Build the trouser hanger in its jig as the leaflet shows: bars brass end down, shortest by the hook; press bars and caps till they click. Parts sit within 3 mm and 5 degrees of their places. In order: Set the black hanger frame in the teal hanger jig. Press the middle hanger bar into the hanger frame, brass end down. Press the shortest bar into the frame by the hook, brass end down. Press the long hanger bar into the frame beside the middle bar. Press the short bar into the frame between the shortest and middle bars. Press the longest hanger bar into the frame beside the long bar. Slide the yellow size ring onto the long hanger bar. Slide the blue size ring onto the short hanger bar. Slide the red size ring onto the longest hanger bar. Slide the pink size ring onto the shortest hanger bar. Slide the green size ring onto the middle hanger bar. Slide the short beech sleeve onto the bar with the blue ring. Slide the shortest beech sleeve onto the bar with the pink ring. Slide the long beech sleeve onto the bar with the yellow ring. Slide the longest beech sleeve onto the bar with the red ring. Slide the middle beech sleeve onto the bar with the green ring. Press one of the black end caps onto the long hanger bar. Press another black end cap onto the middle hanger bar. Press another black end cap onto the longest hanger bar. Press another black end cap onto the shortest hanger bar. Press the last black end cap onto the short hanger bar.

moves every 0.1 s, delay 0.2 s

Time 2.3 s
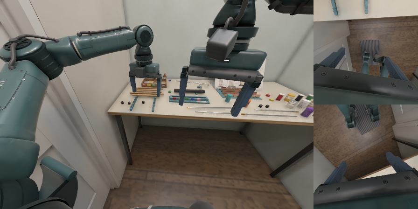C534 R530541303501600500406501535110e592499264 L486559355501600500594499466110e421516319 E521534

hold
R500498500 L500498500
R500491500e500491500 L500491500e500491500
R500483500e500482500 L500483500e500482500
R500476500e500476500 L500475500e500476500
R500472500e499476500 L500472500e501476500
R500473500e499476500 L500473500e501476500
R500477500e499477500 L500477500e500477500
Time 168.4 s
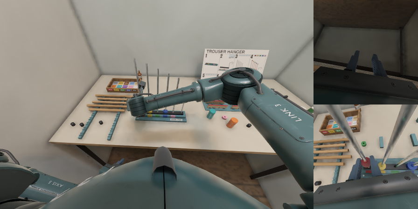C546 R476606351488567573599500516023e555545310 L462649289525568569405502533035e382578264 E503546

R500517500
R500509500
R500503500
hold
hold
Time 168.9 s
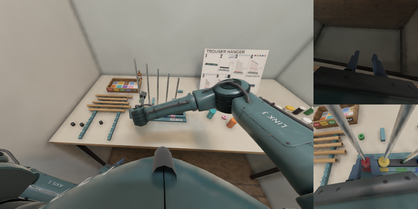C546 R476617351488567574599501516023e553553309 L462649289525568569405502533035e382578264 E503546

R500502500499500500512
hold
hold
hold
hold
hold
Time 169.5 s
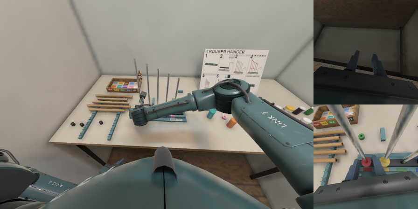C546 R476617351487567573599501516035e553553309 L462649289525568569405502533035e382578264 E503546

R502497492
R505488477499501501500
R508481472499504505500
R511481479497508511500
R514485488496510515500
R515486493495511516500
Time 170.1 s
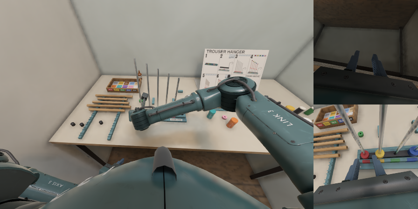C546 R479612342487567573599505513035e556551309 L462649289525568569405502533035e382578264 E503546

R516486494495511516500
R516486495495511515500
R517487495495511515500
R517487496495512515500
R517487496495512515500
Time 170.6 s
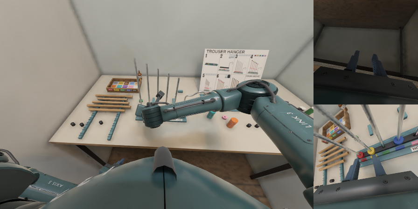C546 R487605339481569570594533492035e569553308 L462649289525568569405502533035e382578264 E503546

R516486497494511515500
R517486497494511515500e524500492
R517487497494512515500
R517487497494512514500
R517487496493512514500
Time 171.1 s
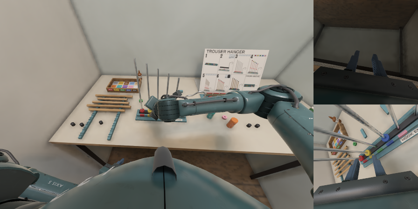C546 R496597337476571566578555469035e582554305 L462648289525568569405502533035e382578264 E503546

R516487496493511514500
R516487497494511514500
R517487497493512514500
R517486497493512514500
R517486497493512514500
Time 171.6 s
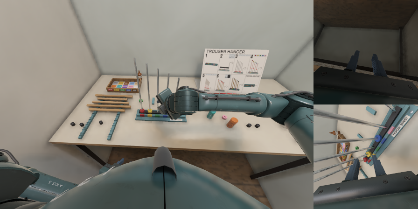C546 R504591335472572563553567448035e594556299 L462648289525568569405502533035e382578264 E503546

R517487496492512513500
R517487496492512513500
R517487497492512513500
R517488497492511513500
R517488497492511513500
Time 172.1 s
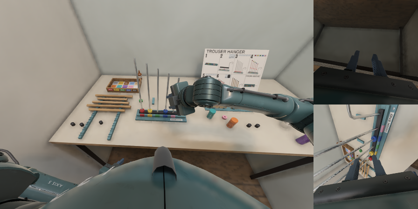C546 R513583333467574559523567429035e604556293 L462648289525568569405502533035e382578264 E503546

R518488498492512513500
R519488498491513513500
R519489498491512513500
R519489498491512512500
R519489499491512512500
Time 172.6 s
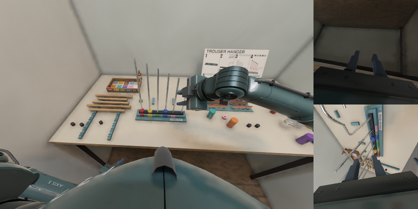C546 R523577332462574555492557418035e613555285 L462648289525568569405502533035e382578264 E503546

R519490499490512512500
R520491499490512512500
R520491499490512512500
R520492500490512512500
R520492501490512511500
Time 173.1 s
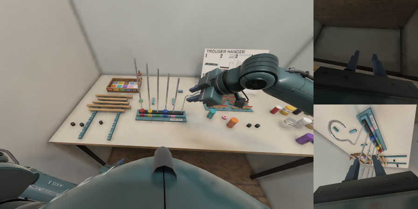C546 R533572332458575551463537415035e621554276 L462648289525568569405502533035e382578264 E503546

R521493501490512511500
R521494501489513511500
R521495502489513511500
R521495502489512511500
R522496503489512510500e508492484
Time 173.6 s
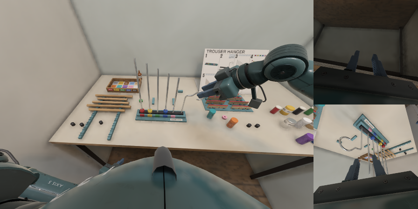C546 R543568332454575547441513420035e627551266 L462648289525568569405502533035e382578264 E503546

R522497503489512510500
R521497503489512510500
R521498503489512510500
R521499504488512510500
R522500505488513510500
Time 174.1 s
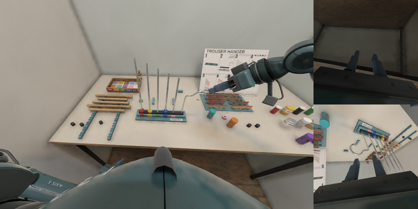C546 R555566334449575541424483437035e630548259 L462648289525568569405502533035e382578264 E503546

R521501505488512509500
R521502505488512509500
R521502505488512509500
R521503506488512509500
R521503506487512508500
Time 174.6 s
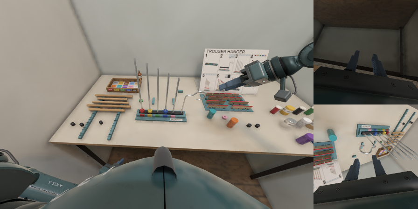C546 R566567336445575537418458461035e632547254 L462648289525568569405502533035e382578264 E503546

R520504506487512508500
R520505506487512508500
R521506506487513508500
R520506506487513508500
R519507505487512508500
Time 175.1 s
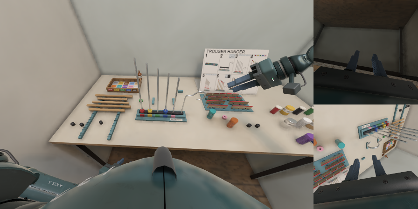C546 R576568339442575532419442488035e632548254 L462648289525568569405502533035e382578264 E503546

R519508505486512508500
R519509505486512507500
R519510506486512507500
R518512506486512507500
R517513505486511506500
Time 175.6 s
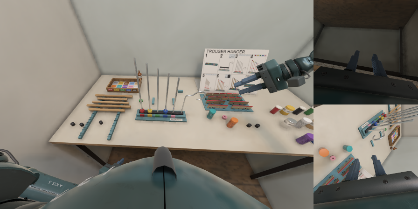C546 R587573343438574527430433525035e631549255 L462648289525568569405502533035e382578264 E503546

R516514504486511506500
R514515504486512506500
R513518503486512506500
R511519503486512506500
R509520503485512506500
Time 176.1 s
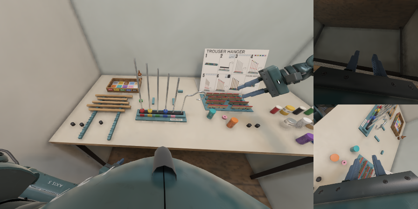C546 R595580345435573521446436555035e630551259 L462648289525568569405502533035e382578264 E503546

R507521502485512505500
R505522501485511505500
R503517500488509504500e498501505
R501509500
hold
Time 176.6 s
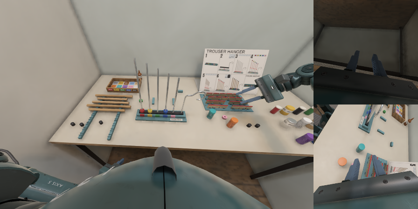C546 R599590346431571516466450579035e628554263 L462648289525568569405502533035e382578264 E503546

hold
hold
R501509500494505502500
R502518500488509504500
R502523500484511505500
R502522501484511505500
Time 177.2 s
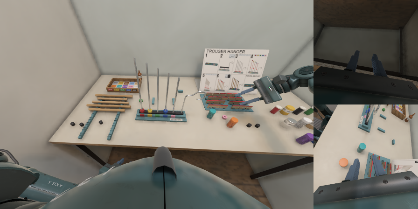C546 R599593346431571515471454584035e628554264 L462648289525568569405502533035e382578264 E503546

R502522500484511504500
R502522500485511504500
R502522500485511503500
R501523500484511503500
R501524500486510503500
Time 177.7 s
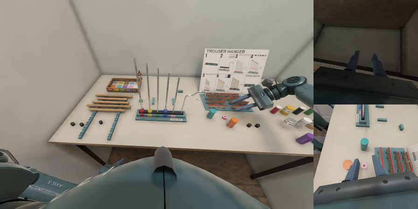C546 R601604346428569509492478597035e624558268 L462648289525568569405502533035e382578264 E503546

R500525500488508503500
R500517499493505501500
hold
R501500500
hold
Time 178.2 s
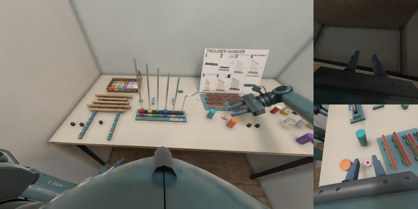C546 R601615346426567505507500600035e620563273 L462648289525568569405502533035e382578264 E503546

hold
R494512501
R490523502
R491527502
R497521501
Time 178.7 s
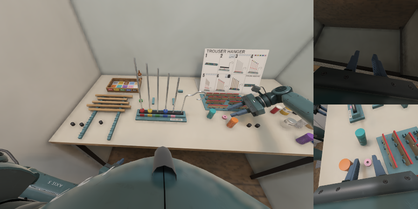C546 R600617346427568506508500600035e620563273 L462648289525568569405502533035e382578264 E503546

R500515500
R500511500
R500506500
hold
R500504500
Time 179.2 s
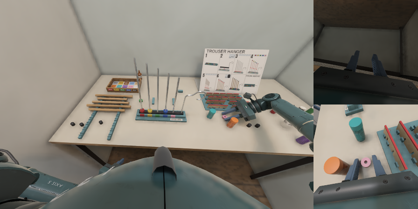C546 R598627347426567506508500600036e616568276 L462648289525568569405502533035e382578264 E503546

hold
hold
R500502500500500500465
R500501500
hold
hold
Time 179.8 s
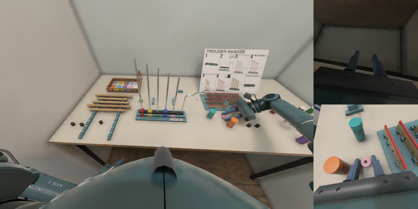C546 R598627347426567506508501600028e616568276 L462648289525568569405502533035e382578264 E503546

hold
R500498500
R500486501502498499500
R500472502506496498500e512485491
R500469503511493497500
R500474504514491497500
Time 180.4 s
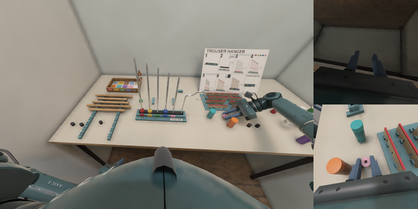C546 R598623347427568505506498600023e617567275 L462648289525568569405502533035e382578264 E503546

R499479505515490497500
R499479505516489496500
R500479505516489495500
R500479506516489495500
R499479506516489495500
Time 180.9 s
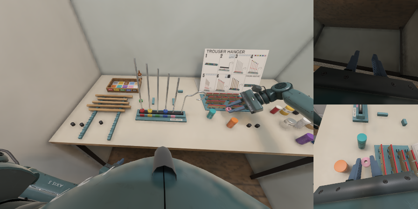C546 R598611349429570511488473596023e622561271 L462649289525568569405502533035e382578264 E503546

R499479506516488494500
R499480506515488494500
R500480506515488494500
R500479506515489494500
R500479506515489494500
